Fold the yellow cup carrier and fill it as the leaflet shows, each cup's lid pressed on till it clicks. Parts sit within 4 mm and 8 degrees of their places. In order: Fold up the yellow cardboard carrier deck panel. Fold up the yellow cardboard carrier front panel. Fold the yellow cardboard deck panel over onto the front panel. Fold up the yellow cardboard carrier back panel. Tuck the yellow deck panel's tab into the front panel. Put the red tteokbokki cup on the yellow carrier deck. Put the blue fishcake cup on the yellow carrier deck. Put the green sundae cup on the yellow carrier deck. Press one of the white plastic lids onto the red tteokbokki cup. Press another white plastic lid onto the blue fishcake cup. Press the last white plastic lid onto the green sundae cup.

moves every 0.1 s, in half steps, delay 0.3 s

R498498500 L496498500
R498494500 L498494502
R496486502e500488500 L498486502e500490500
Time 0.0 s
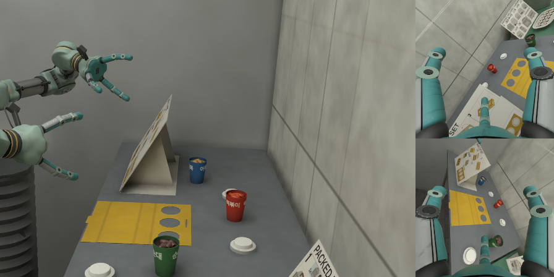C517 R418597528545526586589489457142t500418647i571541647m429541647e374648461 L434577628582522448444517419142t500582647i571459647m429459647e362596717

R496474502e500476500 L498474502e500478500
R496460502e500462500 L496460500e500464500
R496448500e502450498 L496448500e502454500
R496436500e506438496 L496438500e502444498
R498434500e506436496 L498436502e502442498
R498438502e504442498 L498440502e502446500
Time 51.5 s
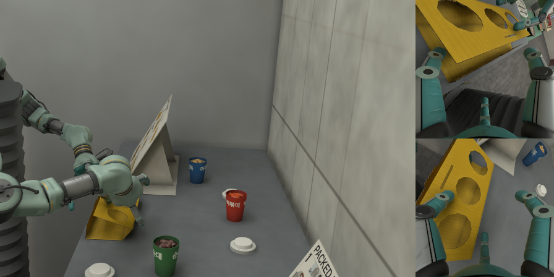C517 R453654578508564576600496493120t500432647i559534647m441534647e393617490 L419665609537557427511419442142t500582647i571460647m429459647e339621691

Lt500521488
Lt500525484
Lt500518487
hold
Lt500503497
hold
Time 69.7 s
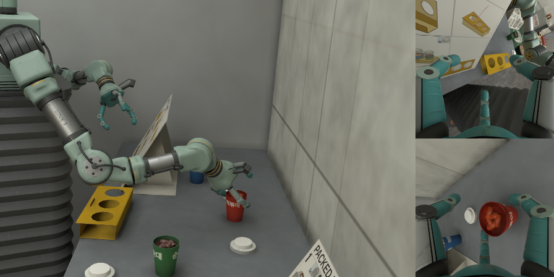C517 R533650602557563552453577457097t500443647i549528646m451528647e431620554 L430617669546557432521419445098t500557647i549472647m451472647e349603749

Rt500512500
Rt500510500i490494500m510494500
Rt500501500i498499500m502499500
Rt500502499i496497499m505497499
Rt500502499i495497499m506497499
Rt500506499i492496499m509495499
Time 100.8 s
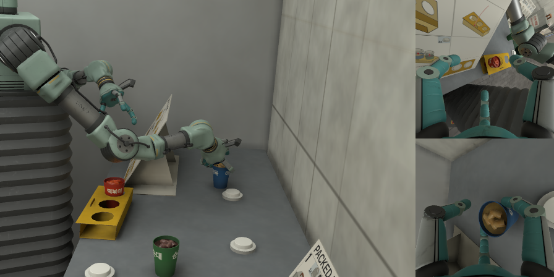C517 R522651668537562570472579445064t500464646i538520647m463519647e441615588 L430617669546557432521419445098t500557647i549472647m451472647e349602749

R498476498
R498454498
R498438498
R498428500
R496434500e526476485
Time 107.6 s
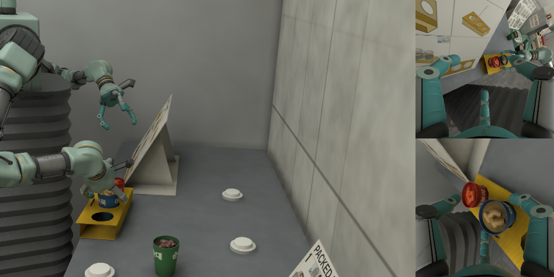C517 R434651593510565576491576436098t500443647i549529647m451528647e374604503 L430617669546557432521419445098t500557647i549472647m451472647e349603749

R504438466500502500500
R513442453500510500500
R525454438500522500500e467476488
R539468422500532502500e456486495
R552476405498538502500
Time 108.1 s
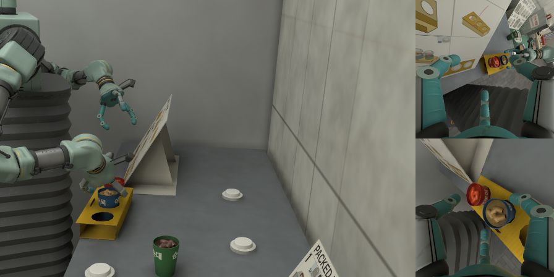C517 R435643588511565575491576436098t500443647i550529647m451528647e373598499 L430617669546557432521419445098t500557647i549472647m451472647e349603749

R559482396498542502500
R559486396498544500500
R559492400498546500500
R557494400498546500500
R557496401498548500500
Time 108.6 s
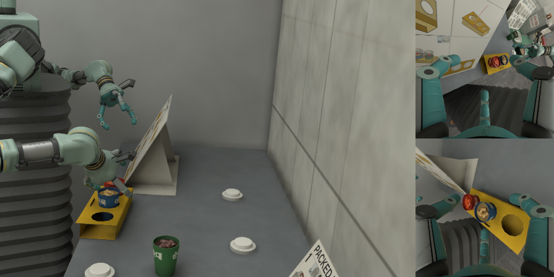C517 R445637570528566570475576439098t500443647i550529647m451528647e364595499 L430617669546557432521419445098t500557647i549472647m451472647e349603749

R552496407498548500500
R549498415498548500500
R547498419498548500500
R549502415498546502500
R557504403498542502500
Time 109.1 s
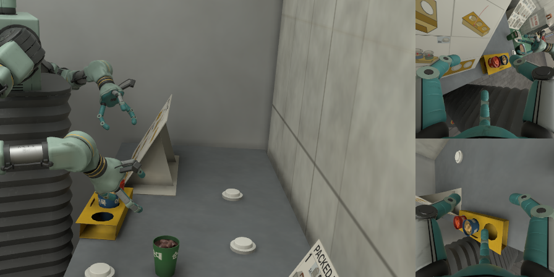C517 R458636549549566556456575451098t500443647i550529647m451528647e360597501 L430617669546557432521419445098t500557647i549472647m451472647e349603749

R561508396498538500500
R563510396498534500500
R554510407498530500500
R542508426498526500500
R527506451498518500500
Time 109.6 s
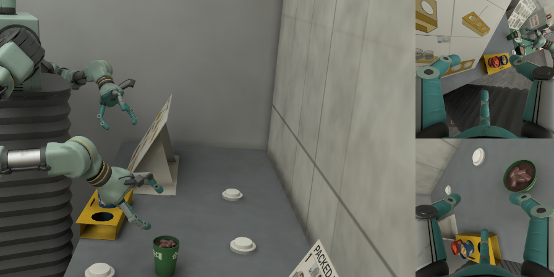C517 R470638529563567538442574466098t500443647i550529647m451528647e363599502 L430617669546557432521419445098t500557647i549472647m451472647e349603749

R513502473
R503498490498504500500
hold
hold
hold
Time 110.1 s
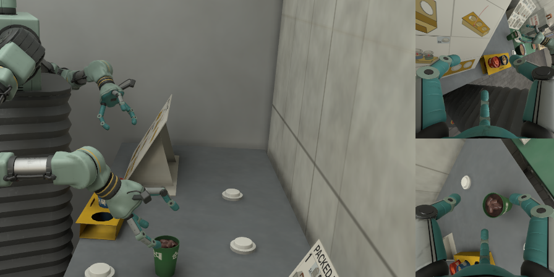C517 R478640516568568529437574474098t500443647i550529647m451528647e367600501 L430617669546557432521419445098t500557647i549472647m451472647e349603749

R498498502
Re501508506
hold
hold
R505510507
R515526514
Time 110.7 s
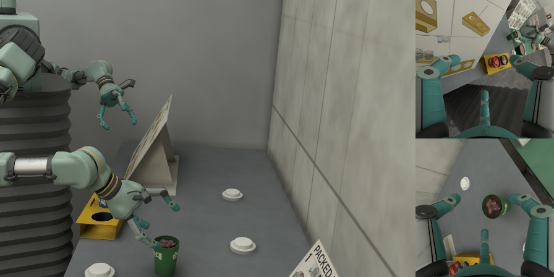C517 R478640516568568528437573474098t500443647i550529647m451528647e368601502 L430617669546557432521419445098t500557647i549472647m451472647e349603749

R528538519
R534542520
R534540518
R529534515
R517520510
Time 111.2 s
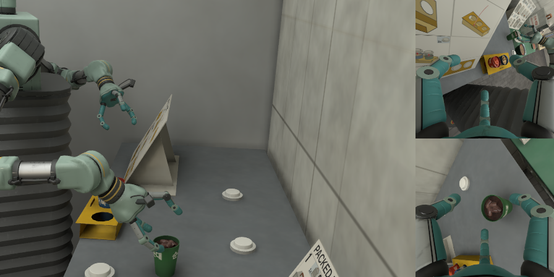C517 R481645518568568528437574474098t500443647i550529647m451528647e372604504 L430617669546557432521419445098t500557647i549472647m451472647e349603749

R508508505
hold
hold
hold
Rt500505500i497498500m503498500
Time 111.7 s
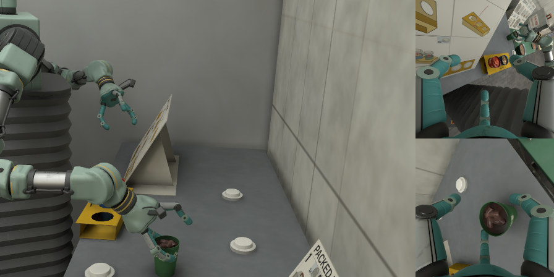C517 R486651521568568528437573474098t500443647i550529647m451528647e376607506 L430617669546557432521419445098t500557647i549472647m451472647e349603749

Rt500513500i490494500m510494500
Rt500512500i490494500
Rt500509500i490494500m510494500
Rt500504500i490494500m509495500
Rt500505500i496497500m505498500
Rt500502500i499500500m501500500
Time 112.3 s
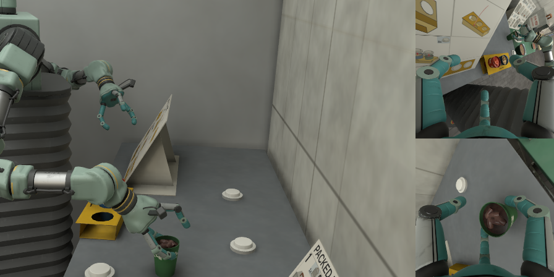C517 R487651521568568528437573474075t500456647i540523647m460523647e376607506 L430617669546557432521419445098t500557647i549472647m451472647e349603749

Rt500503499i495498499m505498499
Rt500504499i492496498m508496498
hold
Rt500504499i491496498m509495498
hold
hold
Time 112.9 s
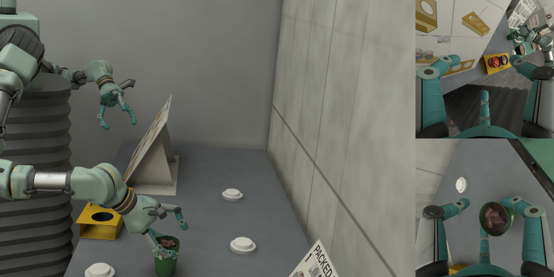C517 R486651521568568528437573474066t500462646i537520647m462521647e376607506 L430617669546557432521419445098t500557647i549472647m451472647e349603749

hold
hold
hold
hold
hold
hold
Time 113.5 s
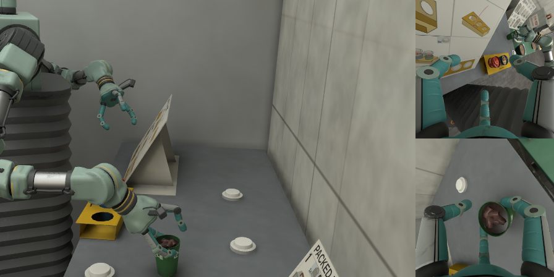C517 R487651521568568528437574474063t500465645i537519646m463519646e376607506 L430617669546557432521419445098t500557647i549472647m451472647e349603749

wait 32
R496488500
R496476502
R498454502
R498438502
R498430502
R496434502
R498452502
hold
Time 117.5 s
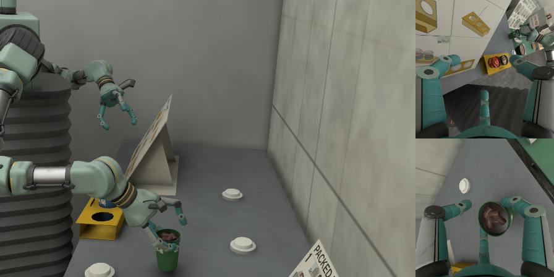C517 R486644521568568528437574474063t500465645i537519646m463519646e376603503 L430617669546557432521419445098t500557647i549472647m451472647e349603749

hold
hold
hold
hold
hold
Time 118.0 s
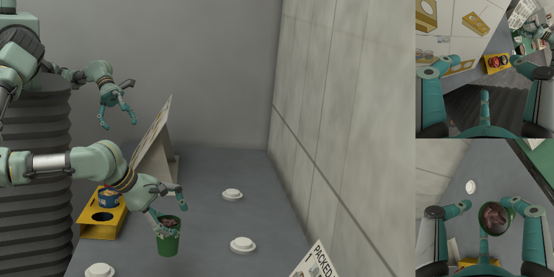C517 R486637521568568528437573474063t500465645i537519646m463519646e376600501 L430617669546557432521419445098t500557647i549472647m451472647e349603749

hold
R480488514500496500500
R462482532500490500500
R440476554500484500500
R424474570500480500500
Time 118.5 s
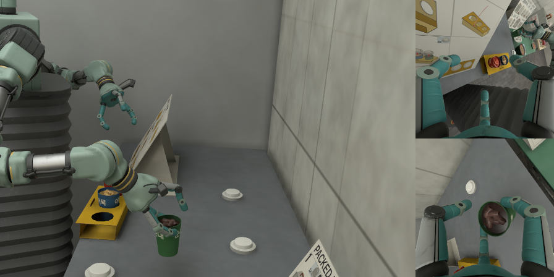C517 R486637521568568528437574474063t500465645i537519646m463519646e376600501 L430617669546557432521419445098t500557647i549472647m451472647e349603749

R413476579500474500500
R411480583500468500500
R413486583502460500500
R415490579502456500500
R415496579502452500500
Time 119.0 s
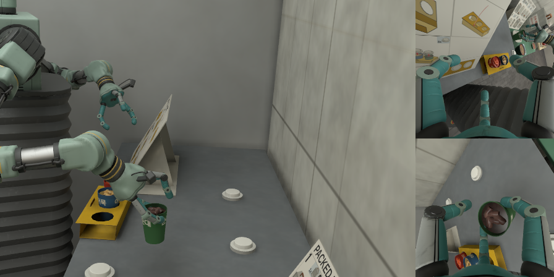C517 R473633533564568536441573466063t500465645i537519646m463519646e365598501 L430617669546557432521419445098t500557647i549472647m451472647e349603749

R415498577500452500500e475496503
R415500581500456500500e474512513
R413502583500462500500e470514515
R411508583502468500500e468508515
R413512579500472500500
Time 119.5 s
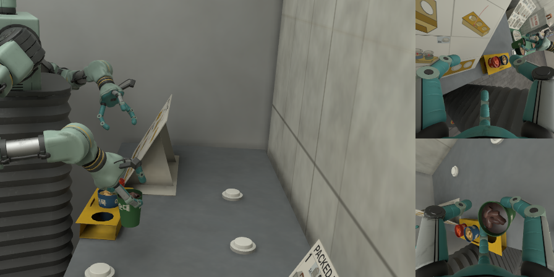C517 R455632550549568555455573449063t500465645i537519646m463519646e358596501 L430617669546557432521419445098t500557647i549472647m451472647e349603749

R428512567500478500500
R444510552500484500500
R467506531
R482502514
R494498503500498500500
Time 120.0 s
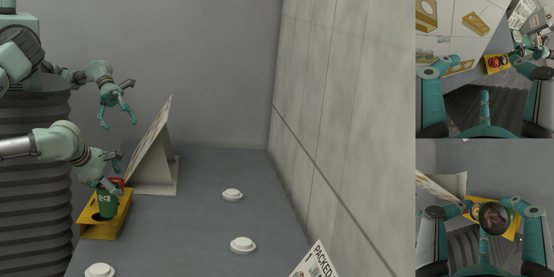C517 R438635567537568564467573441063t500465645i537519646m463519646e351597503 L430617669546557432521419445098t500557647i549472647m451472647e349603749

hold
hold
R495506506496500502500
R495518510492500501500
R495528512490500501500
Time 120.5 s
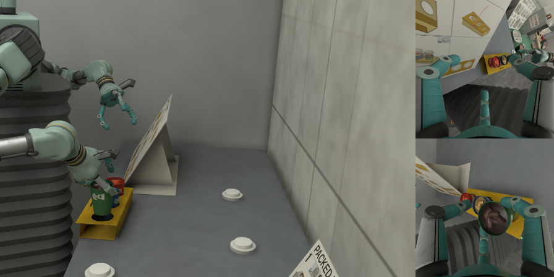C517 R435636570535568565468574440063t500465645i537519646m463519646e350597504 L430617669546557432521419445098t500557647i549472647m451472647e349603749

R497536508492500501500
R496542504
R496546500
R496538500
R498530500
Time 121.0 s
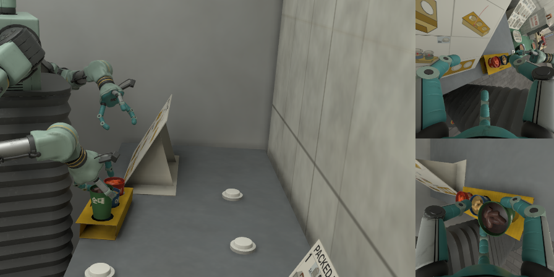C517 R435641571534571561468570437063t500465645i537519646m463519646e352599504 L430617669546557432521419445098t500557647i549472647m451472647e349603749

R498524500
R498520500
R498512500
hold
hold
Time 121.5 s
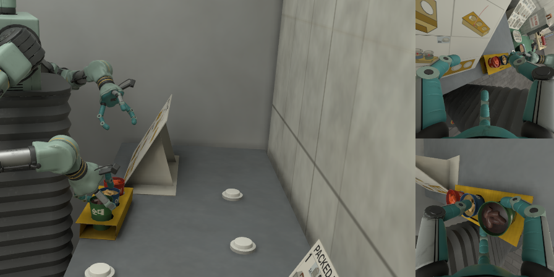C517 R435649571534571561468570436063t500465645i537519646m463519646e351601506 L430617669546557432521419445098t500557647i549472647m451472647e349603749

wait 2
Rt500496501i496500500m504500500
Rt500487501i504504500m497505500
Rt500483501i509508500m491508500
Rt500486501i509507500m490508500
Ri507505500
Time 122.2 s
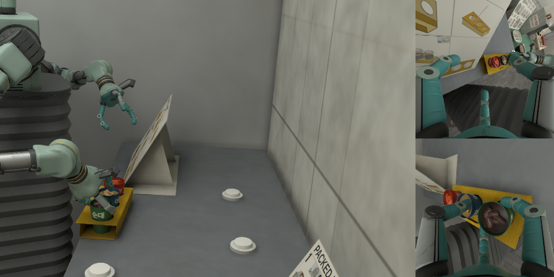C517 R435650571534572561468570436065t500463646i537519647m462519647e351602507 L430617669546557432521419445098t500557647i549472647m451472647e349603749

Rt500497500i503502500m497502500
hold
R496496500
R495478493
R493458487
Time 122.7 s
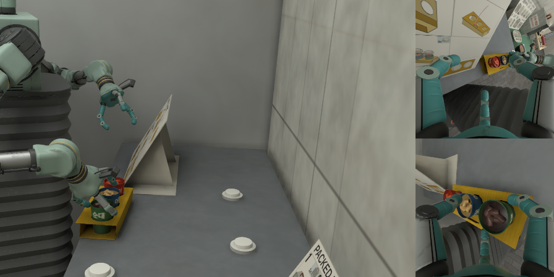C517 R435650571534572561468570436092t500446647i547527647m453527647e351602507 L430617669546557432521419445098t500557647i549472647m451472647e349603749

R504442480
R520440478500504500500
R555454478502510498500
R587474481502514498500
R613490482504518496500
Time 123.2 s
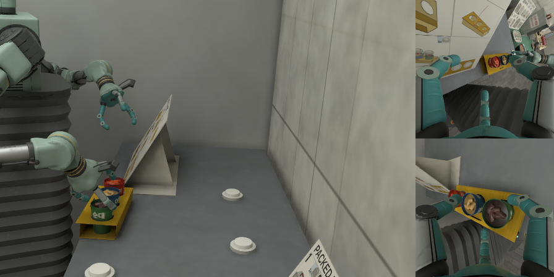C517 R436643568534572561467570436092t500446647i547527647m453527647e352598504 L430617669546557432521419445098t500557647i549472647m451472647e349603749

R627500481504518498500
R631504480504520496500
R631506480502522496500
R631510480502524496500e594536524
R631512482502526496500
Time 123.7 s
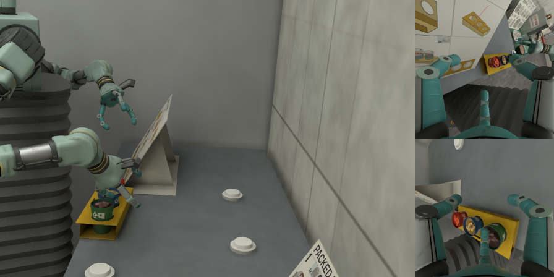C517 R458640564542570558461572442092t500446647i547527647m453527647e369602503 L430617669546557432521419445098t500557647i549472647m451472647e349603749

R631514482504526496500
R629514482504528496500
R629518482504528496500
R629520482502526496500
R629522482502522496500e597522553
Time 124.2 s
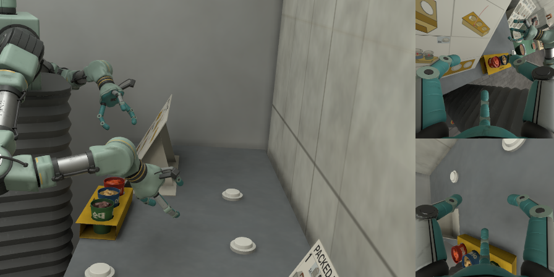C517 R487644560553567552453574452092t500446647i547527647m453527647e388609509 L430617669546557432521419445098t500557647i549472647m451472647e349603749

R628524484502518496500e600518557
R622524485502516496500e598512561
R610524486500514498500e592506560
R590520487500512498500e577502552
R567516491500510498500
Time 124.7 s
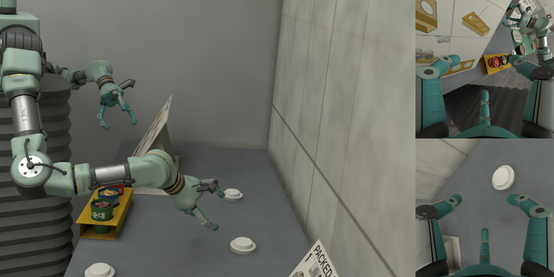C517 R515649556562565545448576462092t500446647i547527647m453527647e408613519 L430617669546557432521419445098t500557647i549472647m451472647e349603749

R539510496
hold
hold
hold
hold
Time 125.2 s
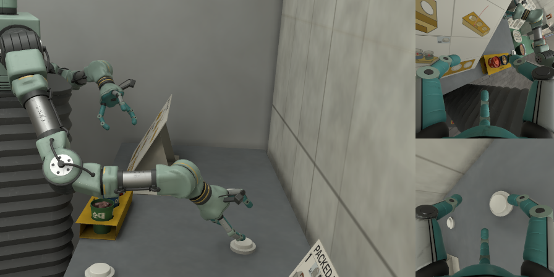C517 R529653554565564542446577466092t500446647i547527647m453527647e420613527 L430617669546557432521419445098t500557647i549472647m451472647e349603749

hold
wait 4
R506508503t500505500i496497500m504498500
R518522504
R527538509t500505500i496498500m504498500
R533544512t500504500i496498500m504497500
